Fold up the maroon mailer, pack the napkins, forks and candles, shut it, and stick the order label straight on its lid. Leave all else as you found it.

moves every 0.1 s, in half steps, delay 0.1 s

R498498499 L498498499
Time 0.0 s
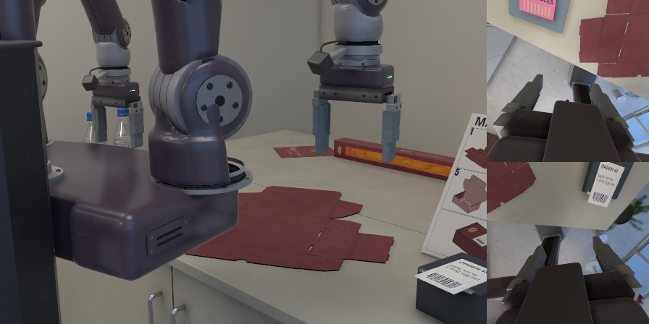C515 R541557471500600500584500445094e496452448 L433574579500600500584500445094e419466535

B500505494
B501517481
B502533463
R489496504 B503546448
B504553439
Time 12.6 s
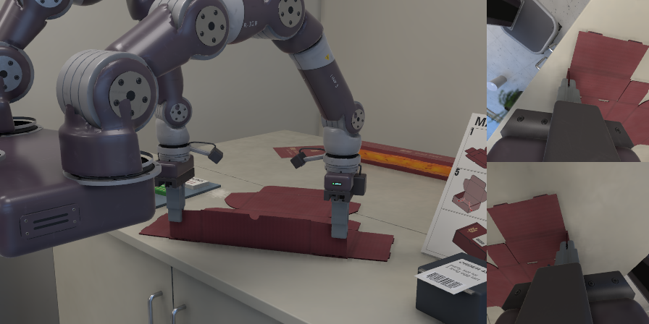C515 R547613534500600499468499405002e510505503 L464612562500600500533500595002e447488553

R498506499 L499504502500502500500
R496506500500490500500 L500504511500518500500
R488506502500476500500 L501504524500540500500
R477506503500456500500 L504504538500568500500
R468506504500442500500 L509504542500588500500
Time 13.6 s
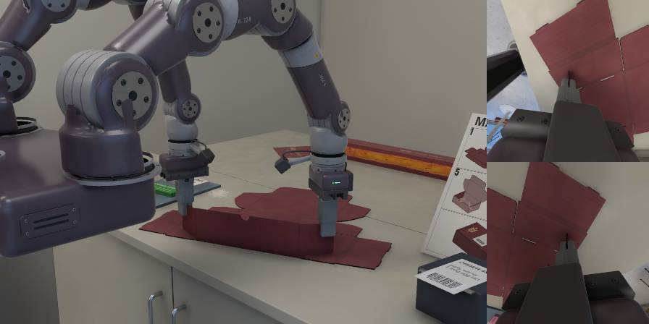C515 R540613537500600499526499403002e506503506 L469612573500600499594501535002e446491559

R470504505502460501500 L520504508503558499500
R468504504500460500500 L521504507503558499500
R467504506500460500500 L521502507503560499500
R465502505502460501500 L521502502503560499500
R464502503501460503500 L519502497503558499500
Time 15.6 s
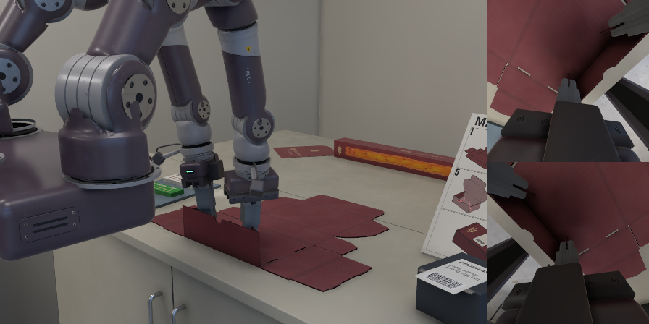C515 R503613536496599514595499532002e489491506 L481612559513599495460501408002e449491551

hold
hold
hold
R511506500499526502500 L499506517496472498500e490512504
R524506504497556501520e509504504 L504506532498442499520e496512509
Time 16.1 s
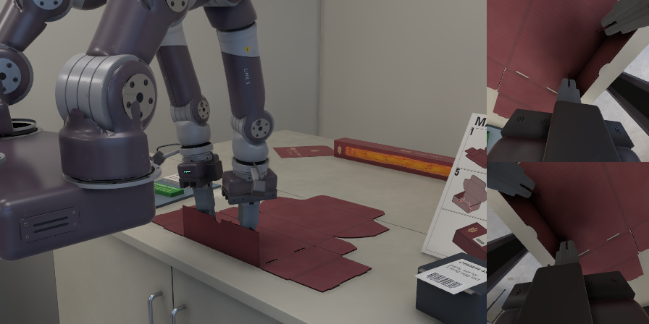C515 R503613536496599515595499532002e489491506 L481612559514599495459501409002e448492551

R532506500493572501500 L501506539500428504500
R534504497488576502500 L501502539501424509500
R538488492487580501500 L499486539499420513500
R538472486486582503500 L491472537499418513500
R534452481488578504500e513472488 L484454533497422512500e493490506
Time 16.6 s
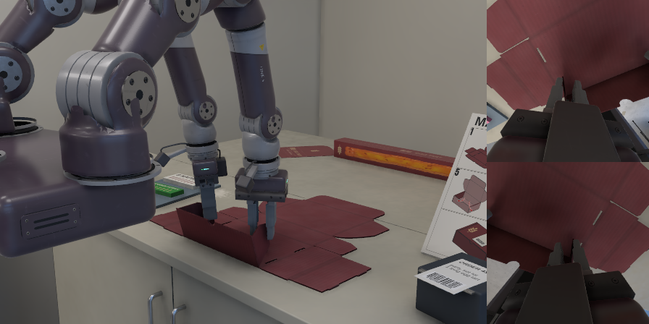C515 R512612536502600506594500466022e493490508 L482611569506600501526499403022e451491555

R531442482491568505523e505480493 L486442529494432508523e478470511
R554462501501546503500 L523458533493454497500
R585490524511524500500 L570486540490478483500
R607504540514510497500 L601502544489490474500
R610508543515506495500 L605506545490492472500
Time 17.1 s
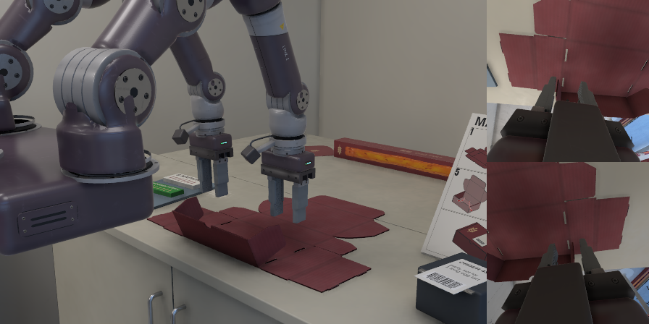C515 R528604537501600506570503429045e501490504 L489602579509599496564491424045e449491560

R598518534515506495500 L595516537491492475500
R582532521515506495500 L580528526493494475500
R557550504512504498500 L552546511496498483500
R532562490 L527560498
R513558488 L509556493500500496500
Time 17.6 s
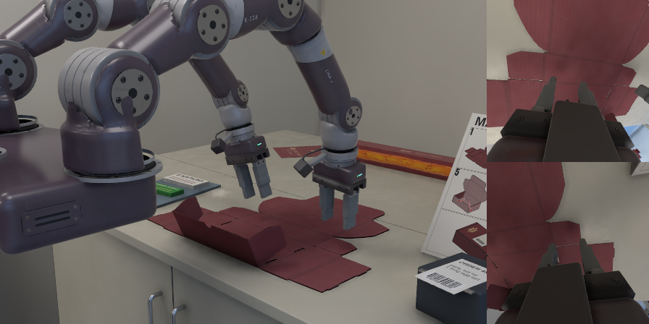C515 R549611543503599516567510426045e510503503 L509609586526596490565475428045e453504565

R502544494 L502540494
R498530499 L499528497
R496524500 L498524499
R498514499 L496516498
R498506499
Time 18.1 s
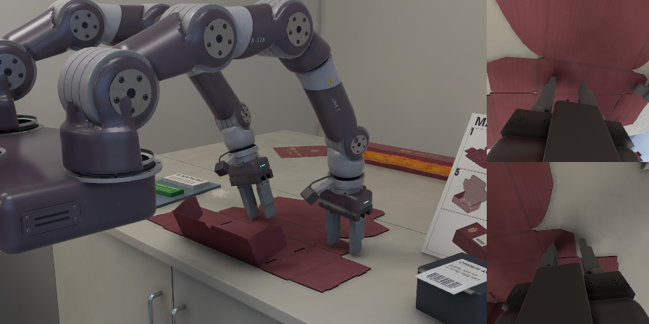C515 R551623541503599517567510426045e513512504 L511620585527596490565474428045e456513566

hold
hold
R493504501503498503500 L498512495
R490502503 L499516493
R486502507503500503500 L499518493
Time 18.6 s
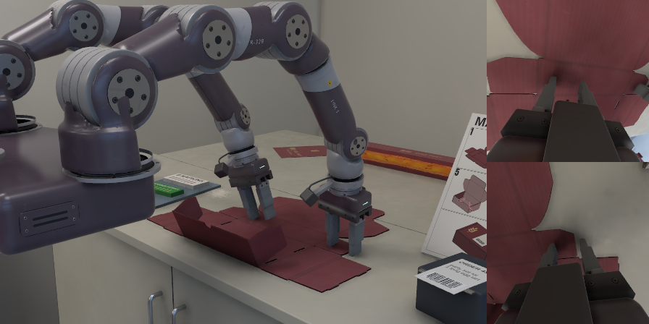C515 R551623542503598517567511427046e513513504 L511620585528596491565474428045e456513566

R483504510 L499520493
R485502511
R490498509
R492488508
R490474509
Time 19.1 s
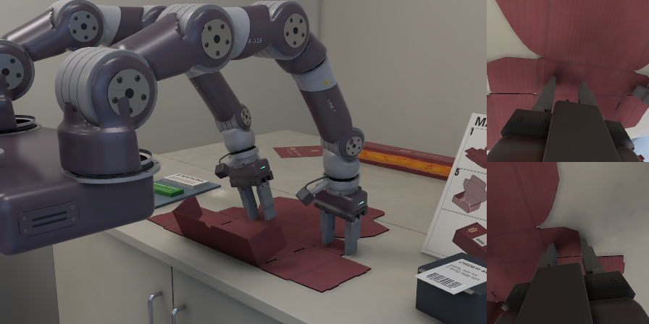C515 R549622543503598518567511427048e512512504 L511620585527596492565476428045e456513566

R489464511
R486460514
R482464517
R483474515
R497506503503500503500
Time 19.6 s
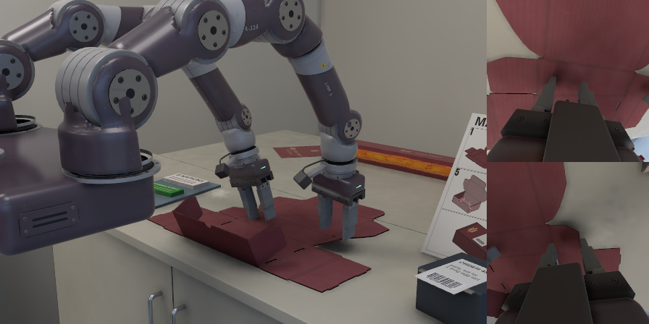C515 R547613545503598518567511427047e510504504 L511620585527596492565476428045e456514566

R509534489504500506500 L499520493496500498500
R516540483508500508500
R516532483511500509500
R509518489514502512500
R501510498514502514500
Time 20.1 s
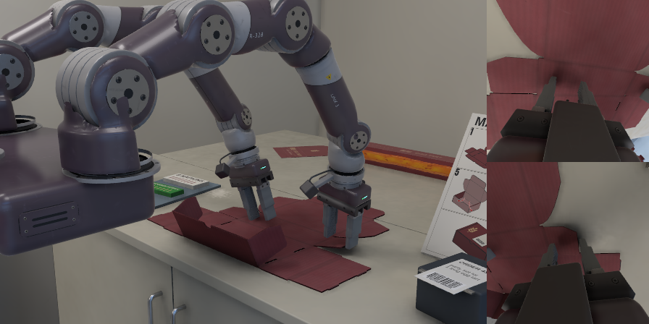C515 R550620541498597523567519428045e515511501 L511620585527596492565476428044e456514566

R491498511515500515500
R483490521517500516500
R477482525519500517500
R474474526517500516500
R467464534511500511500
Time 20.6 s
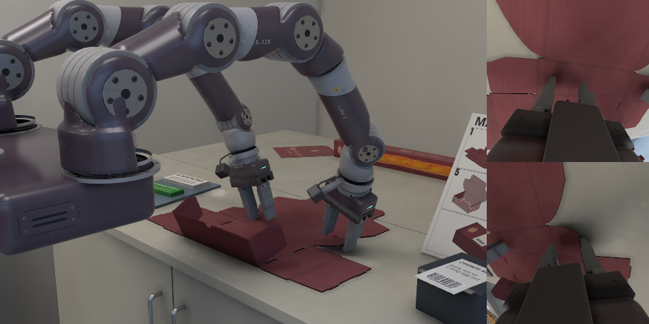C515 R547618545485592537562538431047e517512498 L511620585526596492565476428046e456514566

R459456542
R456456545
R455466546
R456484545
R458502543 L499516493
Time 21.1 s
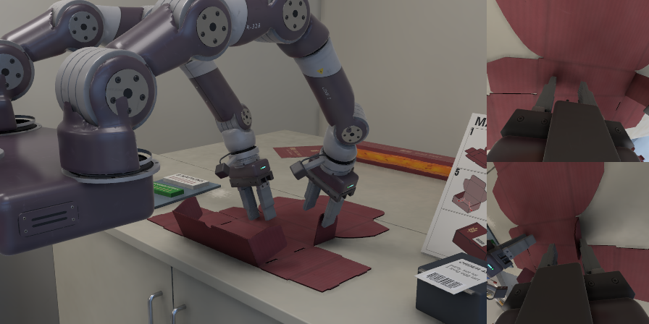C515 R537608556483590540561542433046e510505503 L511620585527596492565476428045e456514566

R466522536 L499504493
R474532526 L494490498
R485536515 L475470518501500503500
R489538506 L454454544508500506500
R493534501 L437464563510500508500
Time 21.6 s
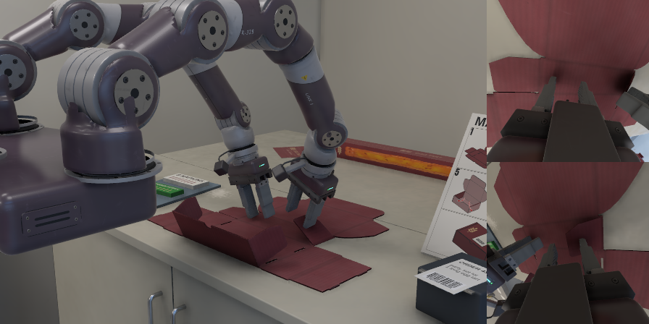C515 R531615563482590540561542433045e508511508 L508617588525596493565477428045e453508567

R494530500 L429486572510500508500
R497518501 L429508572511500511500
R498514499 L438522566511500511500
L463532543
L486534518
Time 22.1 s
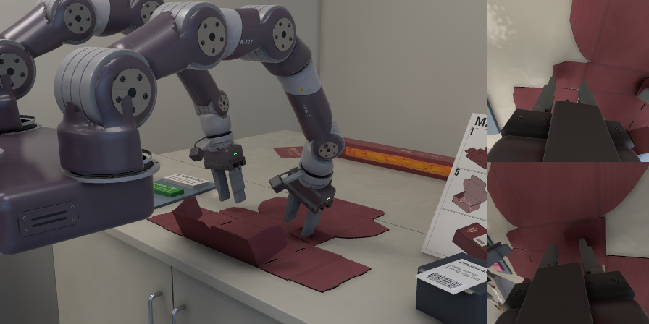C515 R530619564483590540561542433044e508514509 L492616606518598501567488426045e447509575

L497532501
L499526497
L501514498
hold
hold
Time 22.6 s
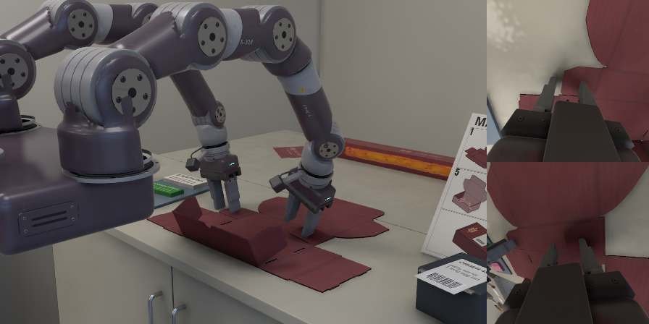C515 R530619564483590540561542433044e508514509 L491622607517598502567490426045e448512576

L505506493
L510504487497500497500
L513504484
L516504483
L514502486
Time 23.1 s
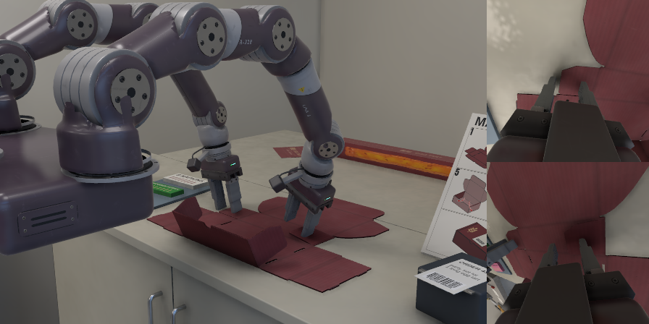C515 R530619564483590540561541432045e508514509 L492622605517598502567489427047e449512575

L511498489
L508488492
L508474492
L511464489
L514460486
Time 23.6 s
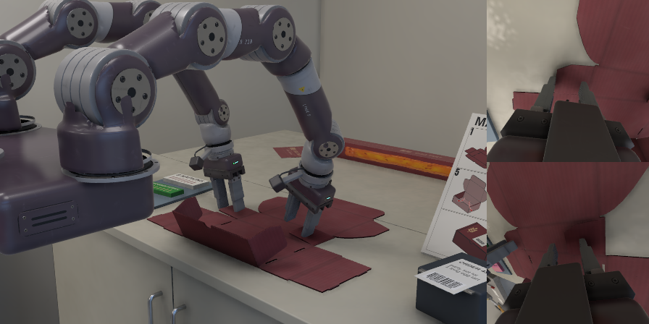C515 R530619564483590539561541432045e508514509 L493618604518598501567489427047e449508573

L516462483
L515472485
L503504497495500496500
L491534511493500495500
L483542519492500492500
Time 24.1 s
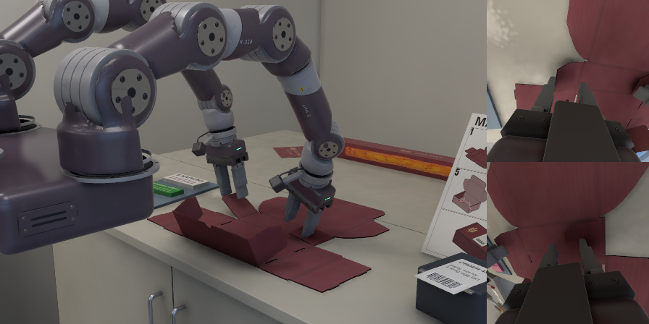C515 R530619564483590540561541432044e508514509 L494613603519598500567488426047e448507573

L484530517489500489500
L489516511487498488500
L498510499486498488500
L510500487485500485500
L519490480483500482500
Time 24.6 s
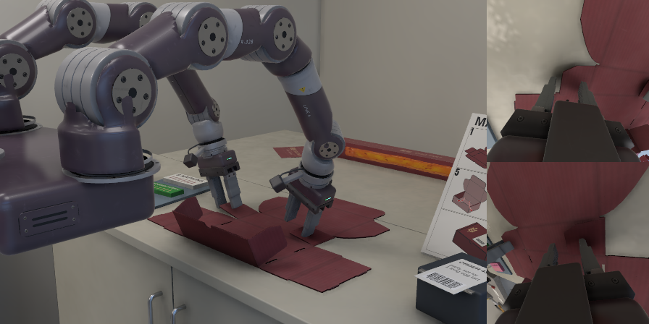C515 R530619564483590540561541432044e508514509 L492620605527596490565474429045e444513579

L522480477483500482500
L524472473483500484500
L532464465
L536456459495500496500
L541456454
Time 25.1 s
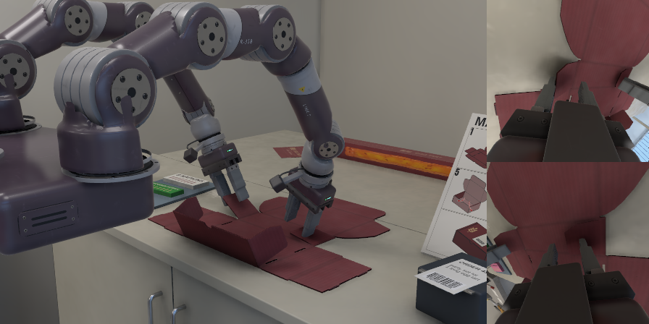C515 R530619564483590539561541432045e508514509 L498613599538590479561459433045e444508577

L543464453
L543484453
L540502456
L533522462
L525532471
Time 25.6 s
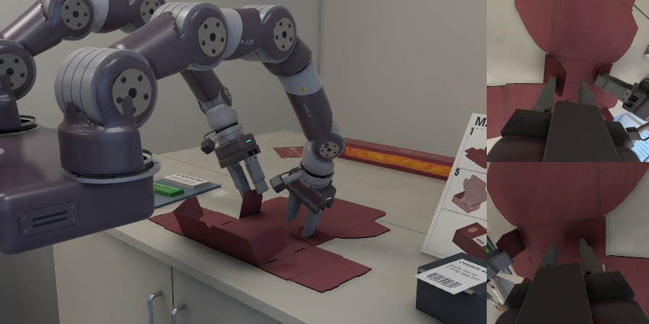C515 R530619563483590540561541432044e508514509 L509608587538590479561458433045e450507570

L516538483
L508540492
L503530497
L501518498
L498508499
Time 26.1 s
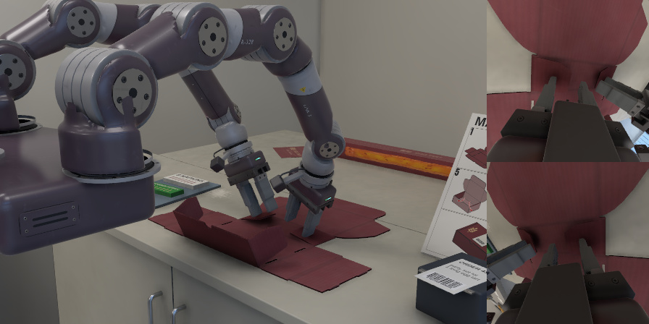C515 R530619563483590540561541432044e508514509 L512617583538590479561458433045e453514569

hold
hold
R501484498 L497480503
R508456492 L495456507500502500500
R518434483 L487440516
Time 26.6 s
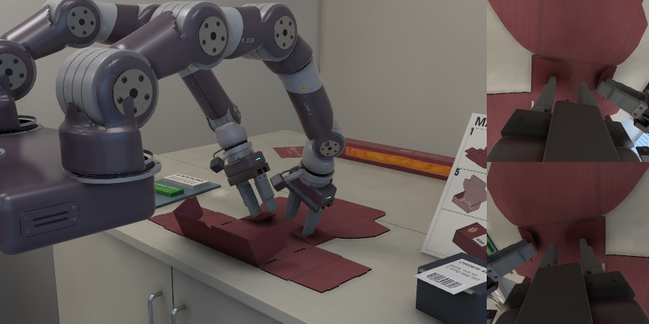C515 R531615563482590540561542433045e508510508 L512614584538590479561458433045e452510569

R521432470501500498500 L474436522
R524432467494500493500 L470432526506500507500
R526436463485500489525 L466436531513502516525
R538460434471496490500 L437460543513504527500
R549490401462494493500 L405490556511506537500
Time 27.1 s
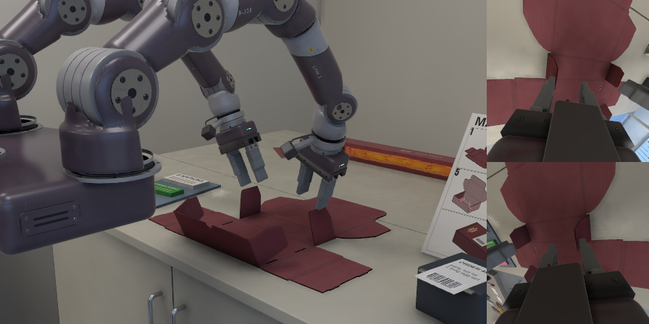C515 R538600553487594531564531430071e508497502 L502599592529594484563469429070e446497570

R561512389464496494500 L395512567509504536500
R565524390471498492500 L397524572509502530500
R563538400479498489500 L406536570511502520500
R555550413485498489500 L418552562512502513500
R537564442490500492500 L446566541509500510500
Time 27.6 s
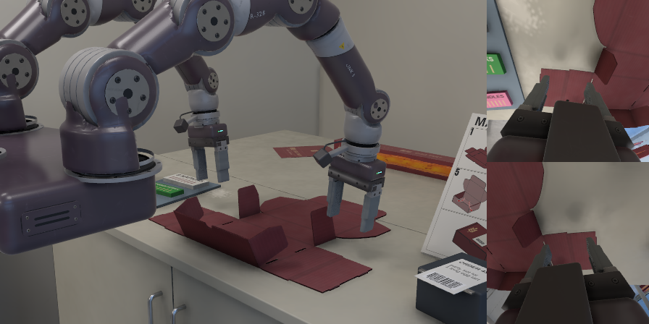C515 R554608527493599508567511426070e516501495 L478607610508599492566489426070e440501578

R521574470494500493500 L472574521506500507500
R509562489 L488562508
R502544494 L495544502
R499530497 L497530501
R497524497 L496524498
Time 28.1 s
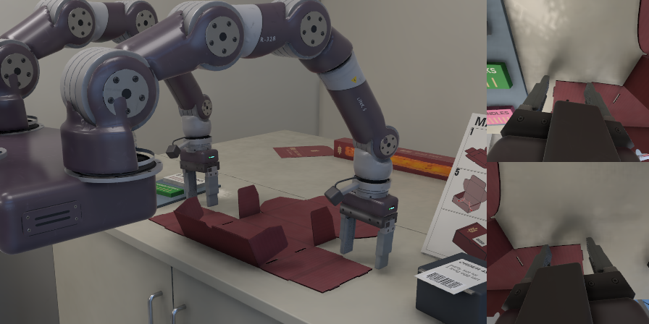C515 R556623523495600505567507426070e519512495 L475621613505600494566493426070e441512582

R498514499 L497514497
hold
hold
R490506503501500503500 L506506492
R484502507 L512504486
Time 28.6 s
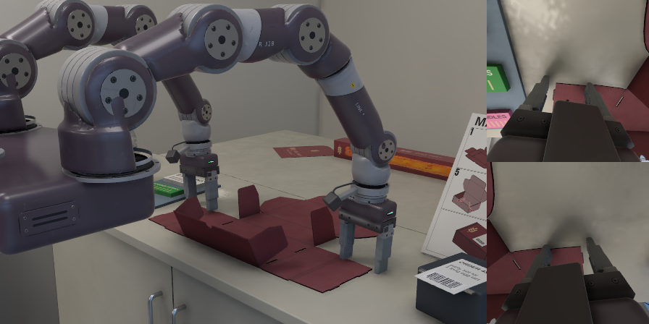C515 R556623523496600505567506426072e519514496 L475622613504600496566494426072e442513582

R480502511 L516504483497500497500
R483502515503502503500 L516504483
R487500512 L514502482
R489498511 L512500486
R490490509 L510492487
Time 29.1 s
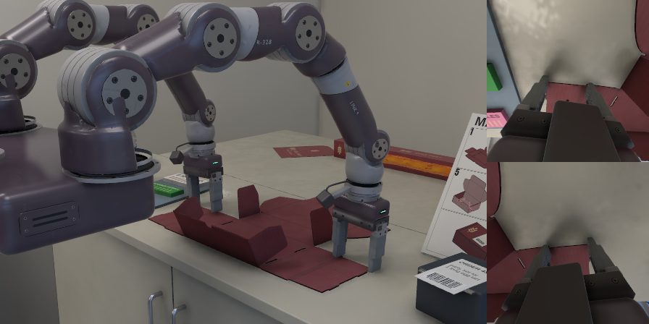C515 R554623525496600505567506426074e518513497 L477622611504600496566494426075e443513580

R488480508 L508482486
R485468509 L509468482
R481460514 L511460479494500498504
R476458521503500503504 L517458475
R473462524 L520464472
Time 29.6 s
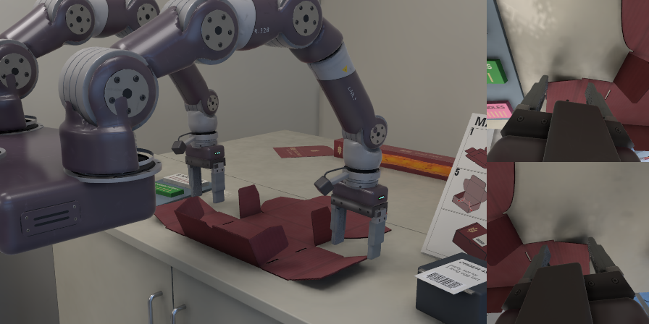C515 R553615527497600504567505426074e515505498 L479614609504600496566495425074e444506578

R474474522 L520474472
R478488517 L516488476
R496516500 L500516494
R512540481506500507500 L484540513
R520546472513500512500 L473546524487498488500
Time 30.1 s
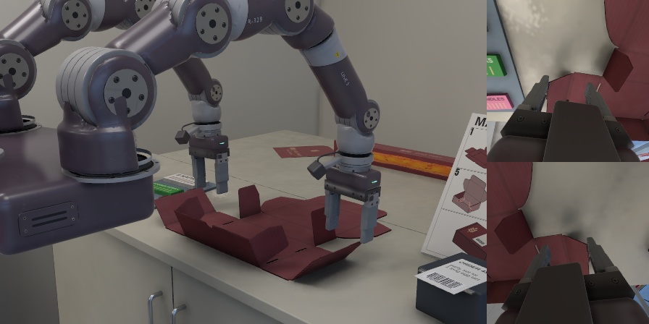C515 R552613527496600505567506426073e515505498 L480612609504600496566494425072e444505577

R522538472518502518500 L473538524481498483500
R515526478522502520500 L480526518478500480500
R507516488521500517500 L489516506481500479500
R492504503521500517500 L504504491482500480500
R480488518519500517500 L515488478483500482500
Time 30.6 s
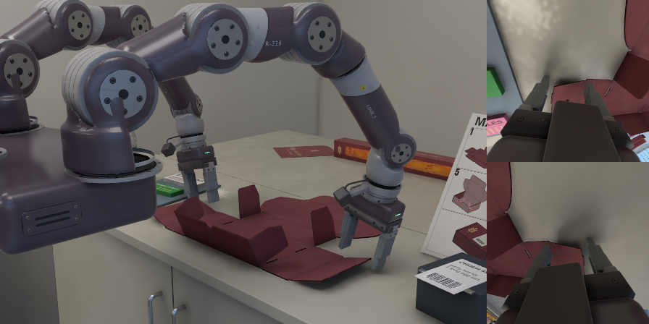C515 R555620524480595522564530429070e523514490 L477619612520595478563470428069e436514586

R478458521514500512500 L518458477486500488500
R479430519508500508490 L517432479490498492490
R473420524505500504500 L522420472
R466420529502500501492 L528420464498500499492
R457424541 L539424453
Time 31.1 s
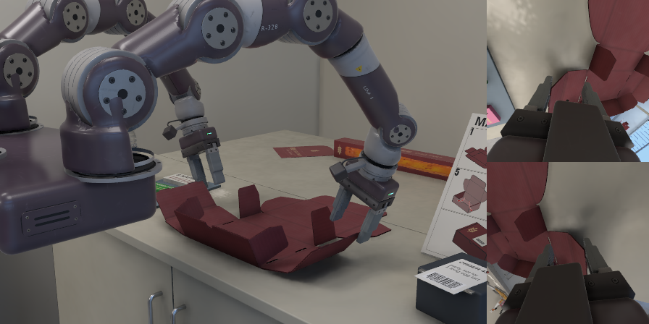C515 R549604531475592529562538431052e519502490 L483603605526592472561462431052e436502582

R448430552501500503490 L547430444498500499490
R444446557501500503500 L551446439
R445460555 L550460441
R449470550503500503500 L546470445496502498500
R455476546506500507500 L541476452493502495500
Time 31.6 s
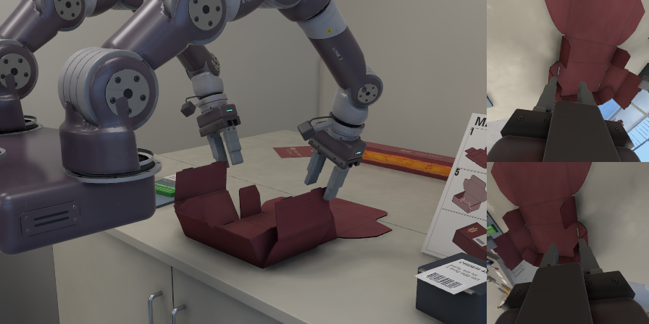C515 R536591545474592530561539432043e509491496 L495590590526592471561461431042e442492571

R456490545 L539490453
R457506543 L539506453
R460522540 L535522456
R467534534 L530534463
R474538526 L525538471
